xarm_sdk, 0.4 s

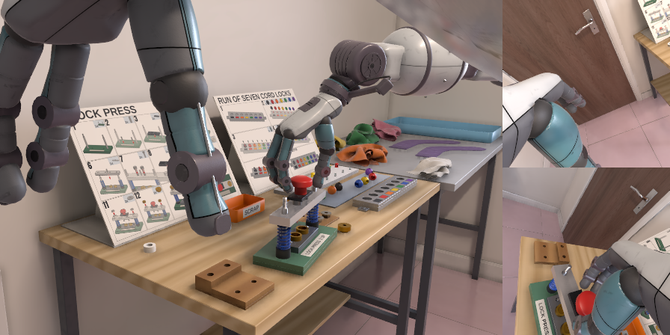R 709 -179 149, 1 -1 -100, 69 72 0, 46, tips 22 25 153, 33 92 155, 9 91 154. L 598 428 307, 0 0 -100, -100 0 0, 119, tips 22 14 152, 30 -130 154, 6 -130 154. Base. Camera 396 625 387, 45 -86 -24, -88 -47 2
right.set_servo_cartesian([708.9, -179.0, 148.7, -179.8, 0.8, 136.4])
right.set_gripper_position(328)
right.move_thumb(21.6, 25.0, 153.2)
right.move_index(33.5, 91.6, 154.9)
right.move_middle(8.8, 91.0, 154.0)
left.set_servo_cartesian([598.1, 428.1, 306.5, 180.0, 0.0, -89.9])
left.set_gripper_position(850)
left.move_thumb(21.5, 13.6, 151.9)
left.move_index(29.9, -129.6, 153.6)
left.move_middle(5.8, -130.2, 154.5)
base.move(0.0, 0.0, 0.0)

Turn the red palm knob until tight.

right.set_servo_cartesian([709.8, -179.4, 148.3, -180.0, 0.0, 171.4])
right.set_gripper_position(329)
right.move_thumb(21.3, 24.7, 153.2)
right.move_index(33.4, 91.6, 154.9)
right.move_middle(8.9, 91.2, 154.6)
left.set_servo_cartesian([598.1, 428.3, 306.3, 179.9, 0.0, -89.9])
base.move(0.0, -0.1, 0.0)
